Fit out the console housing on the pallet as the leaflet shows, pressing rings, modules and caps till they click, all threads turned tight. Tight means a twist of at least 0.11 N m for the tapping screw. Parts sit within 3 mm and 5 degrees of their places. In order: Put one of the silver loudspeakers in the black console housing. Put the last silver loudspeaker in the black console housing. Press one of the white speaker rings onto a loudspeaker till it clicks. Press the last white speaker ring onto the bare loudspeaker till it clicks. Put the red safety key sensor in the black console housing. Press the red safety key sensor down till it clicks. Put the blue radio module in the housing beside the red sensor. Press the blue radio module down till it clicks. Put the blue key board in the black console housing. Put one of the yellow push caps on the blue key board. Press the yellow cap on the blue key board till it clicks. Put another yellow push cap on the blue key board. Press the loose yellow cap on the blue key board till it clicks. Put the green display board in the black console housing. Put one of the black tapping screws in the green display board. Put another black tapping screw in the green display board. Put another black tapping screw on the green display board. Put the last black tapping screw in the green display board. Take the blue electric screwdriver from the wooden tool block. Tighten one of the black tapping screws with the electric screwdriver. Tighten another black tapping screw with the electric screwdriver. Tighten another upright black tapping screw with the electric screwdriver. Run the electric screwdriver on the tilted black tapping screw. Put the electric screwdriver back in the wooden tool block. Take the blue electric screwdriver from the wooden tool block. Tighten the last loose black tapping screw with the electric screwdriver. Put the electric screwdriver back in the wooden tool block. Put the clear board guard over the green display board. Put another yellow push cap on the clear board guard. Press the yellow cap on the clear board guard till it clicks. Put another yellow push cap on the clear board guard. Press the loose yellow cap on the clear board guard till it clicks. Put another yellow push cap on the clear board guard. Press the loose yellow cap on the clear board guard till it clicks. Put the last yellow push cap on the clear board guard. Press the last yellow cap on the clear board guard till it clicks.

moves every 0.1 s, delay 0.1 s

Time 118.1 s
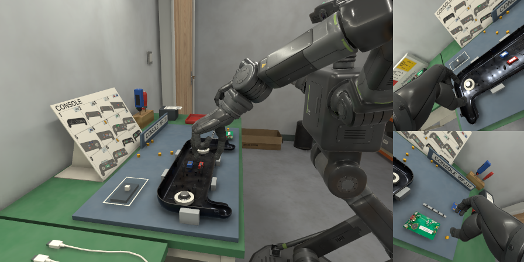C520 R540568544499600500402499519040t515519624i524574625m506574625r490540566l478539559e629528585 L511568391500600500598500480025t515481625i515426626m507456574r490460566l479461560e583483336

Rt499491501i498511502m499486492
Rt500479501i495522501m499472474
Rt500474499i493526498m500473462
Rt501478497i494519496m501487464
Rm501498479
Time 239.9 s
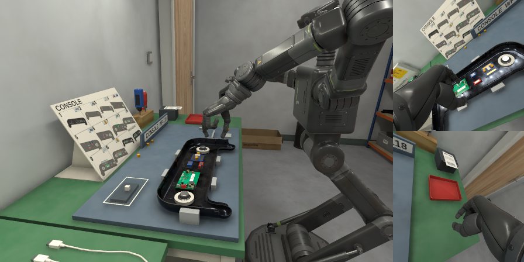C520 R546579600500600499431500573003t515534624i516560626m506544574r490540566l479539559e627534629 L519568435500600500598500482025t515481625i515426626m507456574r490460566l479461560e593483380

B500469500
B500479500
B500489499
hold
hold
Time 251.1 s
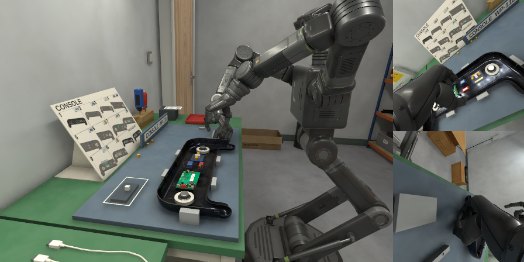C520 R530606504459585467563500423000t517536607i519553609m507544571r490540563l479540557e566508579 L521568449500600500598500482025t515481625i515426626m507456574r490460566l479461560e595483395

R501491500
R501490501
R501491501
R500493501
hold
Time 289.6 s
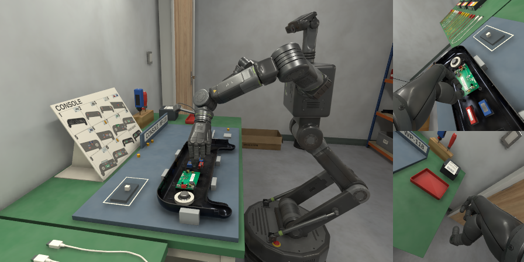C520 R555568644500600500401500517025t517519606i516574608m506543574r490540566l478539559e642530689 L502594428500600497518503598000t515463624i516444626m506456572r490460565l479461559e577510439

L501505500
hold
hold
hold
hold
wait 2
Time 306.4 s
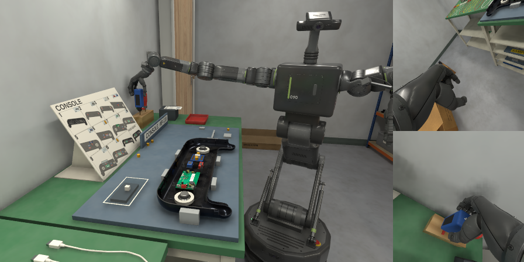C520 R417561585500600500402500522063t515508625i521586626m504586625r488587622l473589609e516528596 L657568421501600500553500585025t515480625i515426626m506456574r490460566l479461559e745505462

hold
hold
hold
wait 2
R500498498
hold
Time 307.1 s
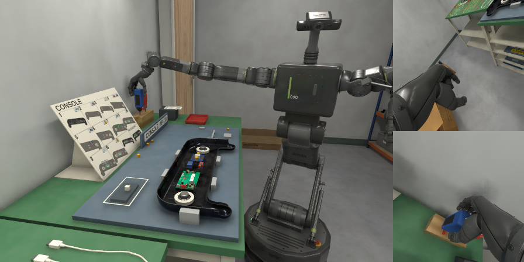C520 R417561584500600500402500521063t515508625i521586626m504586625r488587622l473589609e516528596 L657568421501600500553500585025t515480625i515426626m506456574r490460566l479461559e745505462

R501498499
hold
R501498500
hold
R501503499
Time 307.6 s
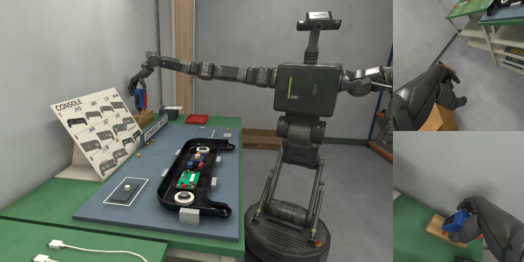C520 R417560584500600500402500522063t515508625i521586626m504586625r488587622l473589609e516528595 L657568421501600500552500585025t515480625i515426626m506456574r490460566l479461559e745505462

R502509499500499500500
R502513499
R502513499500499500500
R501510499
R501507500
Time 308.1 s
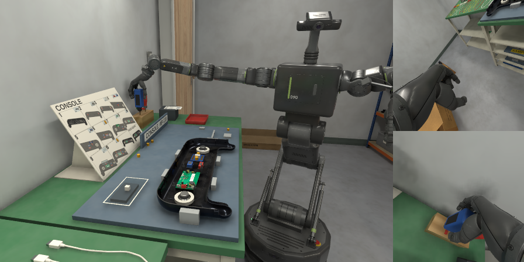C520 R417566584500600500402500520063t515508625i521586626m504586625r488587622l473589609e517530598 L657568421501600500552500585025t515480625i515426626m506456574r490460566l479461559e745505462

R501503499
hold
hold
Rt500501500i500499500m500498500r500499500l500497500
Rt500504500i500496500m500495500r500495500l500494500
Ri500496500m500495500
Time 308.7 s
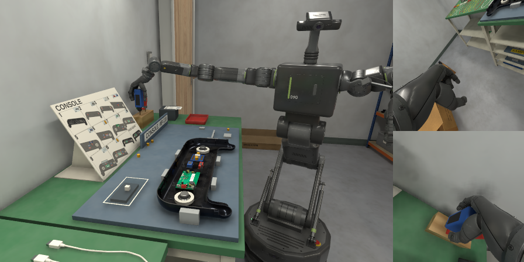C520 R417567584500600500402500520062t515508625i521585626m504585625r488586622l473586609e517530598 L657568421501600500552500585025t515480625i515426626m506456574r490460566l479461559e745505462

Rt500504500i500496500m500495500r500495500l500495500
Rt500504500i500495500m500495500r500495500l500494500
Rt500504500i500495500m500495500r500495500l500494500
Rt500504500i500495500m500495500r500495500l500494500
Rt500504500i500494500m500495500r500495500l500494500
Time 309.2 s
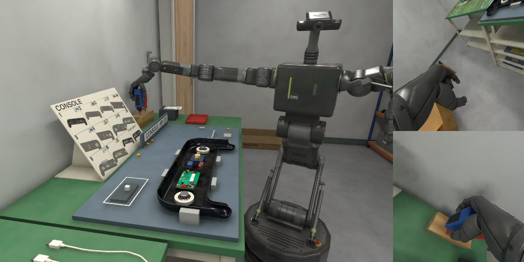C520 R417567584500600500402500520047t515515625i521577626m504576626r488577622l473576609e517530598 L657568421501600500552500585025t515480625i515426626m506456574r490460566l479461559e745505462

Rt500504500i500494500m500499500r500495500l500495500
Rt500505500i500494500r500495500l500495500
Rt500505500i500499500r500498500l500495500
Rt500504499i500497499m500498499l500498500
Rt501520495i500488497m500494498r500496499
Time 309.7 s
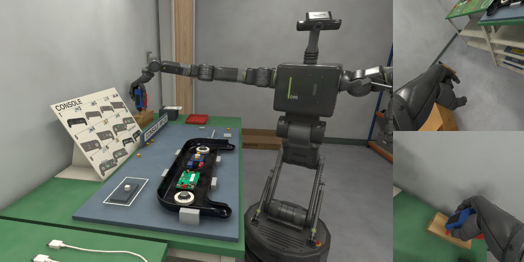C520 R417567584500600500402500520040t515519625i521573626m504575626r488574622l473569609e517530598 L657568421501600500553499585025t515480625i515426626m506456574r490460566l479461559e745505462

Rt503534489i499480494m500490497r500494499
Rt504541485i499476493m500488497r500493498
Rt504539485
Rt504540484i499475492m501488496r501493498l500499500
hold
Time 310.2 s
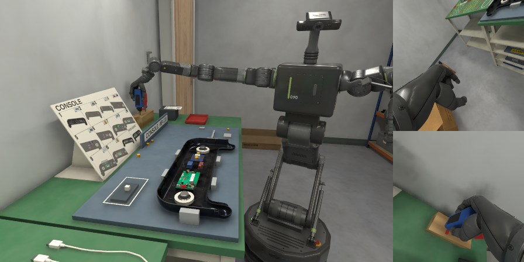C520 R417567584500600500402500520036t516522624i521572625m504573625r487572621l473569609e517530598 L657568421501600500552500585025t515480625i515426626m506456574r490460566l479461559e745505462

Rt503540484r501494499
hold
R501494499
R501485499
R501474499t501540484m500488497
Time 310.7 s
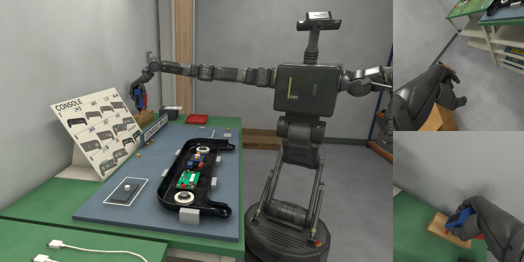C520 R417567584501600500402501520036t517522624i520572625m504572625r488572622l472568609e517530598 L656568421501600500552499585025t515480625i515426626m506456574r490460566l479461559e745505462

R501467499
R501463499
R501462499
R502463499
R502467499
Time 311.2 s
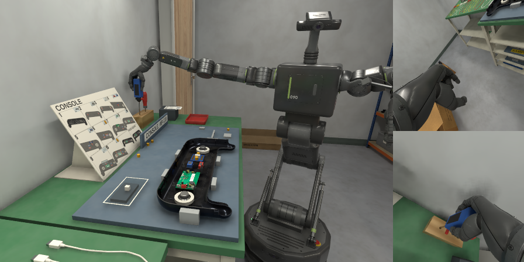C520 R417551584500600499402501520036t516522624i520572625m504572625r488572622l472568609e516524592 L657568421501600500552500585025t515480625i515426626m506456574r490460566l479461559e745505462

R502474500
R501485500
hold
Rt500539484r500493498
hold
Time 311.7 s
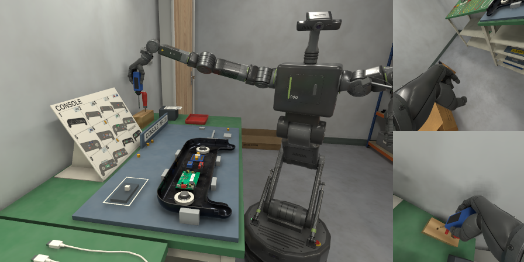C520 R417543584500600500402500520036t516522624i520572625m504572625r488572622l472568609e516516583 L657568421501600500552499585025t515480625i515426626m506456574r490460566l479461559e745505462

hold
hold
R503497499
hold
R503497500
hold
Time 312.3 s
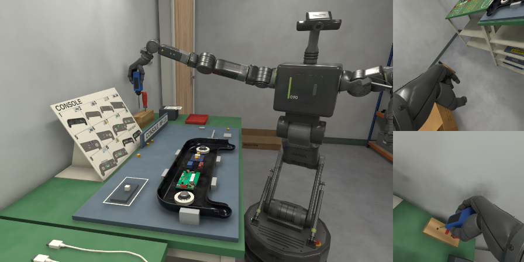C520 R417543584500600500402500520036t515522624i520572625m504572625r487572622l472568609e516516584 L657568421501600500552499585025t515480625i515426626m506456574r490460566l479461559e745505462

hold
hold
hold
B503502498
B508506493
Rt500539484i501475492m501488496 B515512487
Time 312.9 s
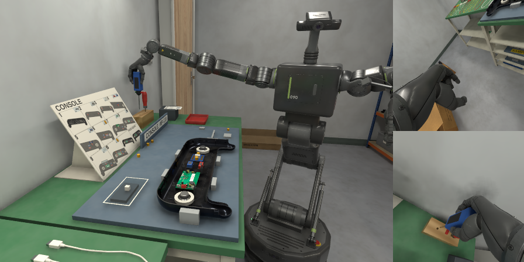C520 R417543584500600500402500520036t515522624i520572625m504572625r487572622l472568609e516517585 L656568421501600500553500585025t515480625i515426626m506456574r490460566l479461559e745505462

B522518481
B529523475
B535527470
B539530466
Rt501540484i498477493r501493498 B544533461
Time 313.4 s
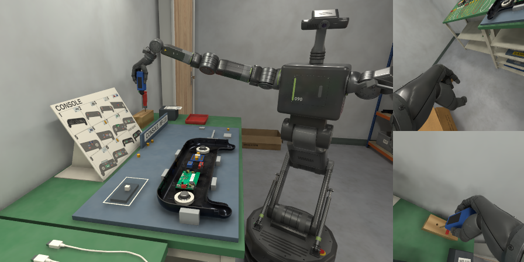C520 R422542585500600500404500528036t514521624i522571625m504572625r487573622l472568609e521517578 L648568404500600500559500581025t515480625i515426626m506456574r490460566l479461559e739505438

B548536458
R501499500 B552539455
B554540453
B557542451
Rt503540484 B558543451
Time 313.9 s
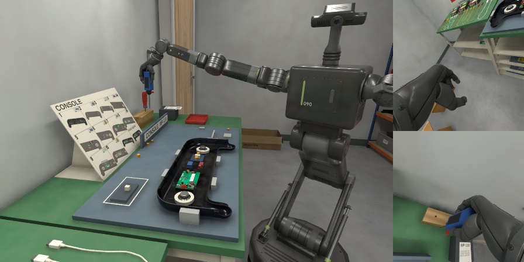C520 R432543588500600500410500543036t513521624i521571625m504572625r488573622l472568609e528517566 L626568373500600500571500570025t515480625i515426626m506456574r490460566l479461559e721505392

B556542452
B555540453
B553539454
B550537456
B547535459
